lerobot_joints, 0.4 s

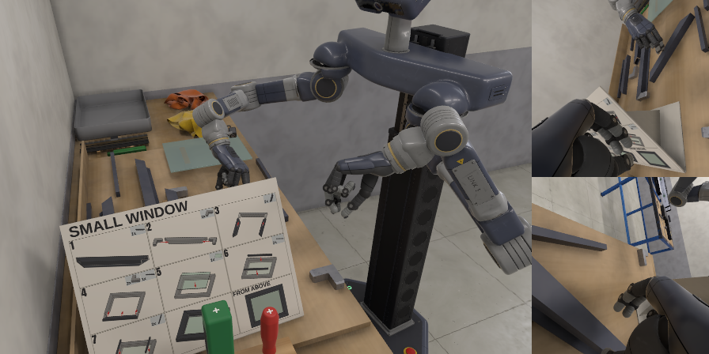R joints 47 74 -80 90 109 -71 -94, 481 -86 91, 38 25 -89, -54 84 0, 47, tips 15 16 124, 23 78 125, 6 78 125, -10 40 66, -21 39 60. L joints 80 70 -39 115 99 -93 -38, 399 298 260, 42 7 -90, -46 87 -15, 5, tips 15 -37 125, 24 -57 125, 6 -57 125, -10 -41 66, -21 -39 59. Torso joints 554. Base. Camera 844 847 749, -39 -76 -51, -89 46 -1
{"right_j1.pos": 46.8, "right_j2.pos": 73.8, "right_j3.pos": -80.2, "right_j4.pos": 90.5, "right_j5.pos": 108.8, "right_j6.pos": -71.1, "right_j7.pos": -94.2, "right_grip.pos": 49, "right_thumb_x.pos": 14.9, "right_thumb_y.pos": 15.5, "right_thumb_z.pos": 124.4, "right_index_x.pos": 23.3, "right_index_y.pos": 77.8, "right_index_z.pos": 125.4, "right_middle_x.pos": 6.2, "right_middle_y.pos": 78.2, "right_middle_z.pos": 125.0, "right_ring_x.pos": -10.1, "right_ring_y.pos": 40.3, "right_ring_z.pos": 66.0, "right_little_x.pos": -21.5, "right_little_y.pos": 38.6, "right_little_z.pos": 59.8, "left_j1.pos": 80.0, "left_j2.pos": 69.7, "left_j3.pos": -39.5, "left_j4.pos": 115.4, "left_j5.pos": 98.7, "left_j6.pos": -93.2, "left_j7.pos": -38.3, "left_grip.pos": 5, "left_thumb_x.pos": 15.3, "left_thumb_y.pos": -37.0, "left_thumb_z.pos": 124.8, "left_index_x.pos": 23.6, "left_index_y.pos": -56.7, "left_index_z.pos": 125.5, "left_middle_x.pos": 6.3, "left_middle_y.pos": -56.7, "left_middle_z.pos": 125.2, "left_ring_x.pos": -9.6, "left_ring_y.pos": -40.6, "left_ring_z.pos": 66.3, "left_little_x.pos": -21.1, "left_little_y.pos": -39.5, "left_little_z.pos": 59.4, "t1.pos": 554.0, "forward.pos": 0.0, "left.pos": 0.0, "turn_left.pos": 0.0}

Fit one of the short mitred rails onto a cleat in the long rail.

{"right_j1.pos": 49.5, "right_j2.pos": 72.2, "right_j3.pos": -80.6, "right_j4.pos": 91.5, "right_j5.pos": 109.8, "right_j6.pos": -73.7, "right_j7.pos": -99.8, "right_grip.pos": 49, "right_thumb_x.pos": 15.0, "right_thumb_y.pos": 15.7, "right_thumb_z.pos": 124.4, "right_index_x.pos": 23.3, "right_index_y.pos": 78.0, "right_index_z.pos": 125.4, "right_middle_x.pos": 6.1, "right_middle_y.pos": 78.3, "right_middle_z.pos": 124.9, "right_ring_x.pos": -10.2, "right_ring_y.pos": 40.2, "right_ring_z.pos": 65.9, "right_little_x.pos": -21.2, "right_little_y.pos": 38.6, "right_little_z.pos": 59.9, "left_j1.pos": 80.0, "left_j2.pos": 69.8, "left_j3.pos": -39.4, "left_j4.pos": 115.4, "left_j5.pos": 98.7, "left_j6.pos": -93.1, "left_j7.pos": -38.3, "left_grip.pos": 5, "left_thumb_x.pos": 15.1, "left_thumb_y.pos": -36.2, "left_thumb_z.pos": 124.8, "left_index_x.pos": 23.7, "left_index_y.pos": -56.5, "left_index_z.pos": 124.6, "left_middle_x.pos": 6.3, "left_middle_y.pos": -56.3, "left_middle_z.pos": 124.4, "left_ring_x.pos": -9.7, "left_ring_y.pos": -40.7, "left_ring_z.pos": 66.5, "left_little_x.pos": -20.9, "left_little_y.pos": -39.5, "left_little_z.pos": 59.3, "t1.pos": 553.8, "forward.pos": 0.0, "left.pos": 0.0, "turn_left.pos": 0.0}
